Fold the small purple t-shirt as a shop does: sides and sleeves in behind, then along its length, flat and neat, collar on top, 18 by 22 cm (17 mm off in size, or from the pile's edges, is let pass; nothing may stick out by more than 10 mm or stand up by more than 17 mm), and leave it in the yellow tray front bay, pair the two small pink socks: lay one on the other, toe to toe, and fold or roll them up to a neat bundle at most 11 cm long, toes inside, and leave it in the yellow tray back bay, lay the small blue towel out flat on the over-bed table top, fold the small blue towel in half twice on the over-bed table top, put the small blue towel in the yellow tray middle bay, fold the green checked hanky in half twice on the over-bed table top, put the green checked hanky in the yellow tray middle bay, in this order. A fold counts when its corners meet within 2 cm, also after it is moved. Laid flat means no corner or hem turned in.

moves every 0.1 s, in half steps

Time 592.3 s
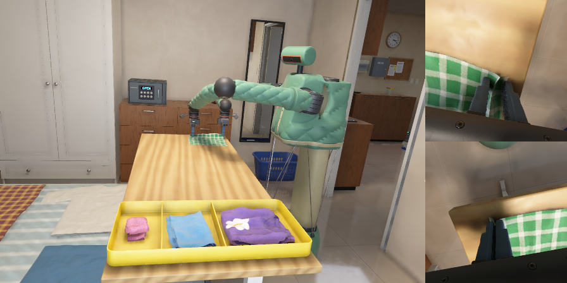C516 R523633750499600502517502402002e516565874 L470637750500600500491500600021e518536641

L504500498500500500497
hold
L502500498500500500497
hold
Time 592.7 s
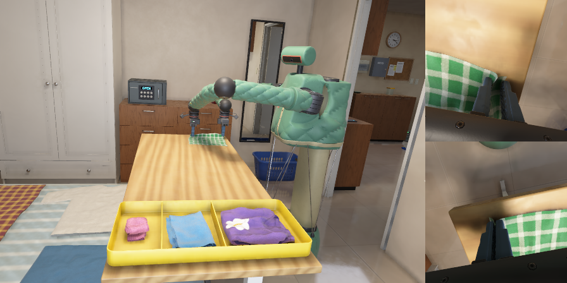C516 R523633750499600502517502402002e516565874 L470637749500600500491500600015e518536641

L502500498500500500497
hold
L502500500500500500497
hold
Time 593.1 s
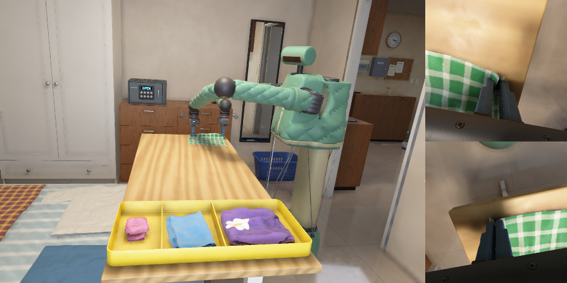C516 R523632750499600502517502402002e516565874 L470637750500600500491500600010e518537641

L502500498500500500497
hold
L502500498500500500497
hold
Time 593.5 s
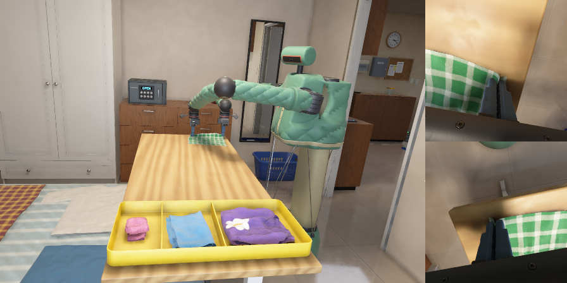C516 R523632750499600502517502402002e516565874 L470637749500600500491500600002e518537641

hold
L504500498
L503500496
L503500496500500500507
L503500494
